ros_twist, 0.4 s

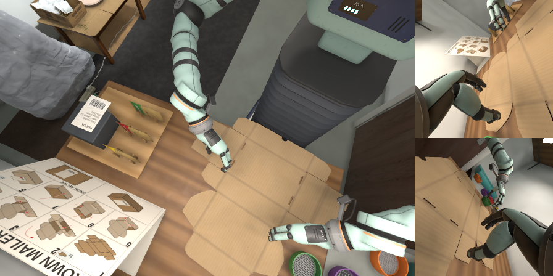R 502 -138 74, 26 17 -95, 23 95 23, 56, tips 13 5 104, 17 73 105, 3 74 105. L 575 119 74, 31 -9 -95, -51 82 -24, 56, tips 13 -5 104, 18 -73 105, 4 -74 105. Base. Camera 633 -72 662, -27 -20 -94, -56 83 -2

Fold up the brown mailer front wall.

right_twist: {linear: {x: 0.000, y: 0.003, z: 0.005}, angular: {x: 0.00, y: 0.00, z: 0.00}}
right_gripper: {position: 0.056}
right_thumb: {thumb_x: 0.000, thumb_y: 0.000, thumb_z: 0.000}
right_index: {index_x: 0.000, index_y: 0.000, index_z: 0.000}
right_middle: {middle_x: 0.000, middle_y: 0.000, middle_z: 0.000}
left_twist: {linear: {x: -0.003, y: 0.004, z: 0.004}, angular: {x: 0.00, y: 0.00, z: 0.00}}
left_gripper: {position: 0.056}
left_thumb: {thumb_x: 0.000, thumb_y: 0.000, thumb_z: 0.000}
left_index: {index_x: 0.000, index_y: 0.000, index_z: 0.000}
left_middle: {middle_x: 0.000, middle_y: 0.000, middle_z: 0.000}
cmd_vel: {linear: {x: 0.000, y: 0.000}, angular: {z: 0.000}}
